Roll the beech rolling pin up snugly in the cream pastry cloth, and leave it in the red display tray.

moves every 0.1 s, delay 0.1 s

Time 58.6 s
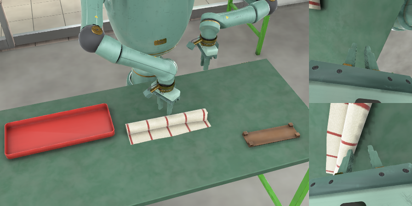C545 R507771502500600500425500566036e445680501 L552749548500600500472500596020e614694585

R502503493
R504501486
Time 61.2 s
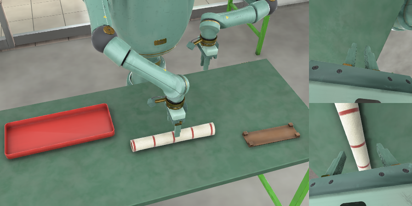C545 R515766476500600500474500596076e455681502 L552749548500600500472500596020e614694585

hold
hold
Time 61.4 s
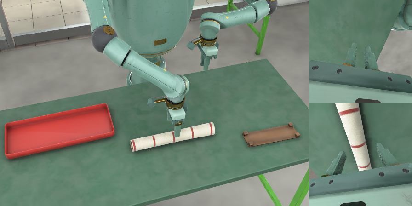C545 R515766476500600500473500596076e455681502 L552749548500600500472500596020e614694585

R501511497
R502523494500500500492
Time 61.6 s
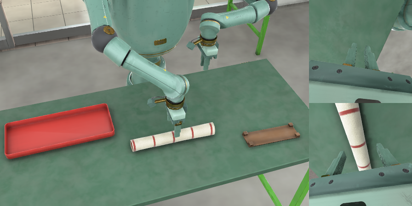C545 R515768476500600501473499596076e456682503 L552749549500600500472500596020e614694585

R502527495
R501524498
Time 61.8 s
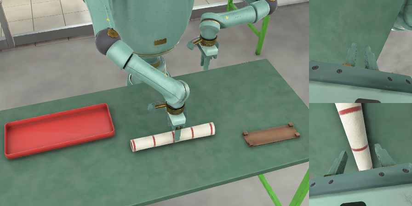C545 R516774474500600501473499596068e459687505 L552749548500600500472500596020e614694585

R500515500499500500500
R500506501499500500460
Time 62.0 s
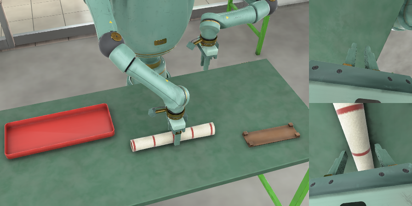C545 R515778474500600501473499596068e460689506 L552749548500600500472500596020e614694585

R500502500499500500460
R500501500500500500460
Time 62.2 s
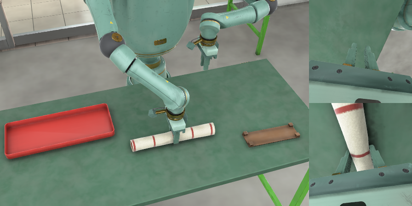C545 R516778474500600500473500596043e460690506 L552749549500600500472500596020e614694585

R500501500500500500490
R500501500500500500490
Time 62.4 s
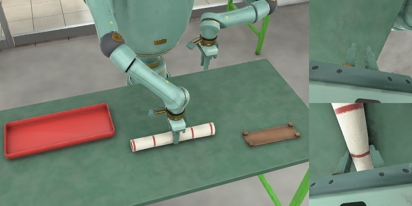C545 R516778474500600500473500596043e461690506 L552749549500600500472500596020e614694585

R500501500500500500490
hold
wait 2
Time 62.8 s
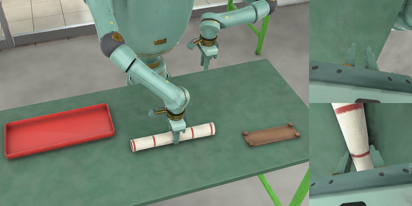C545 R516778474499600500473499596043e461690506 L552749549500600500472500596020e614694585

hold
R499487500
R499472500
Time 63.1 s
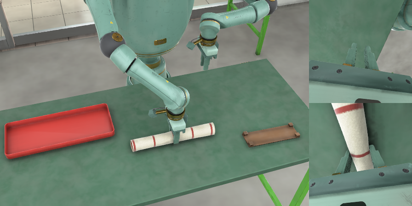C545 R516778474499600500473499596043e461690506 L552749549500600500472500596020e614694585

R497458500
R492451501
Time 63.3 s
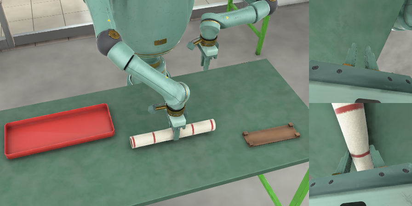C545 R515768474500600500473500596043e456682503 L552749548500600500472500596020e614694585

R478457500
R464469500
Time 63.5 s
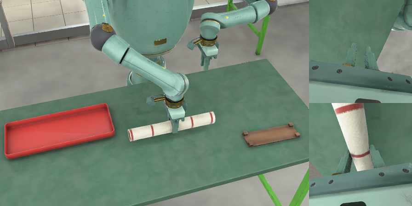C545 R511759474500600500473500596043e450675501 L552749549500600500472500596020e614694585

R453484500
R448495500
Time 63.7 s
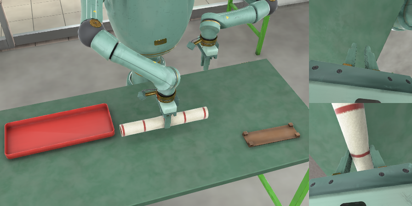C545 R501755474500600500473500596043e440672500 L552749548500600500472500596020e614694585

R447501500
R447502501
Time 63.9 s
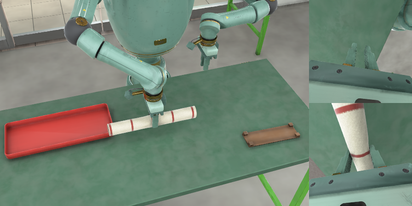C545 R490755475500600500473500596043e429671500 L552749548500600500472500596020e614694585

R447501500
R447501500
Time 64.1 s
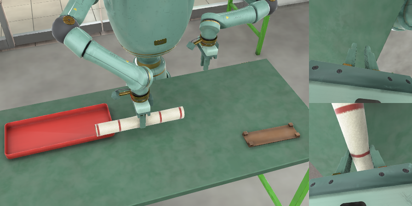C545 R478756475500600500473500596043e419670502 L552749548500600500472500596020e614694585

R447502500500499500500
R447502501
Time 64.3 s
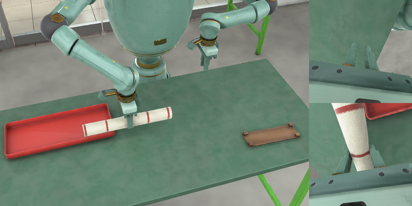C545 R469756475500600500473500596043e414670504 L552749548500600500472500596020e614694585

R448501501
R448501500
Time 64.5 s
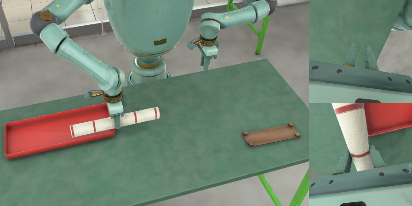C545 R458757475501600500472500596043e405669507 L552749548500600500472500596020e614694585

R448502500
R448502500
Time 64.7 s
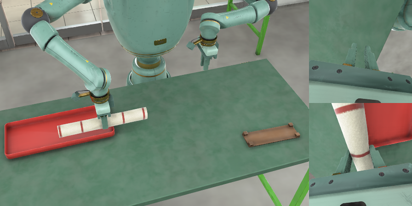C545 R446757475501600500472500596043e396669512 L552749548500600500472500596020e614694585

R448501500
R448501501
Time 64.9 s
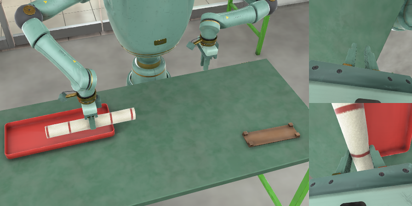C545 R435758475501600500472500596043e389669517 L552749548500600500472500596020e614694585

R448502501
R449502500
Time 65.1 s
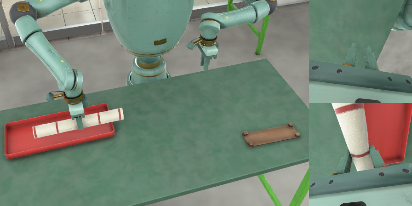C545 R420759475500600500472500596043e381669525 L552749548500600500472500596020e614694585

R452501500
R458501500
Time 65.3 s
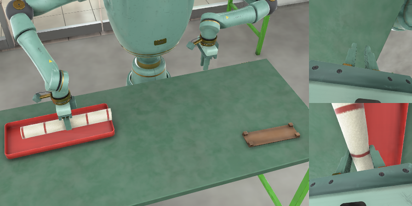C545 R412759476500600500472500596043e379670528 L551749548500600500472500596020e614694585

R475500500
hold
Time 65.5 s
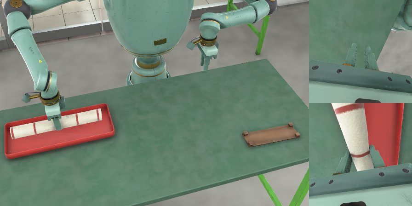C545 R403760476500600500473500596043e375670532 L551749549500600500472500596020e614694585

hold
hold
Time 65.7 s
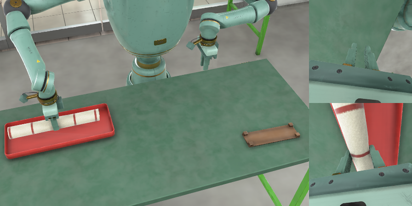C545 R403760476500600500473500596043e375670532 L551749548500600500472500596020e614694585

hold
hold
R499509503
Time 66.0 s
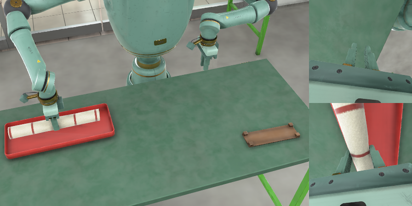C545 R403760476500600500473500596043e375670532 L551749548500600500472500596020e614694585

R499521506
R497527511500501500500
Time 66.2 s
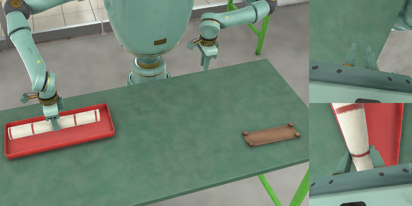C545 R403761476500600500472500596043e375670532 L551749548500600500472500596020e614694585

R495527515
R495522517
